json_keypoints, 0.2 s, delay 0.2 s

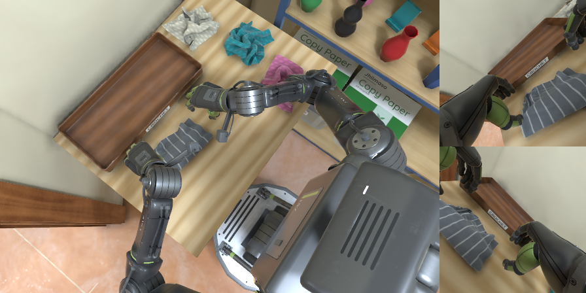R 453 -139 100, 11 2 -99, 98 17 11, 44, tips 15 17 125, 21 77 125, 4 77 125, -13 77 122, -27 79 110. L 478 63 101, 4 0 -100, -99 16 -4, 52, tips 15 -13 124, 21 -81 125, 4 -81 125, -12 -81 121, -28 -83 110. Base. Camera 227 96 933, 14 -21 -97, -81 -59 1
{"right": {"points": [439.6, -141.3, 219.1, 421.4, -144.3, 96.3, 484.4, -133.6, 103.5], "thumb": [14.6, 17.4, 124.6], "index": [21.0, 76.6, 125.5], "middle": [4.1, 76.8, 125.2], "ring": [-12.7, 76.8, 121.9], "little": [-27.2, 78.9, 109.5]}, "left": {"points": [474.0, 62.0, 220.7, 442.9, 68.4, 99.5, 514.1, 56.6, 102.1], "thumb": [14.9, -13.3, 124.4], "index": [21.1, -80.5, 125.3], "middle": [3.8, -80.6, 125.4], "ring": [-12.4, -80.7, 121.5], "little": [-27.9, -83.4, 109.7]}, "base": [0.0, 0.0, 0.000]}

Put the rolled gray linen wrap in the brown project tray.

{"right": {"points": [440.9, -129.8, 222.7, 412.1, -134.0, 100.0, 488.3, -122.4, 106.1], "thumb": [14.6, 11.0, 124.6], "index": [21.1, 83.2, 125.5], "middle": [4.0, 83.5, 125.2], "ring": [-12.7, 84.0, 122.0], "little": [-27.2, 85.1, 109.5]}, "left": {"points": [457.3, 93.1, 224.3, 422.7, 100.3, 102.8, 502.4, 88.0, 106.1], "thumb": [14.9, -9.8, 124.4], "index": [21.1, -84.9, 125.3], "middle": [3.8, -84.9, 125.4], "ring": [-12.4, -85.2, 121.5], "little": [-27.9, -87.6, 109.7]}}
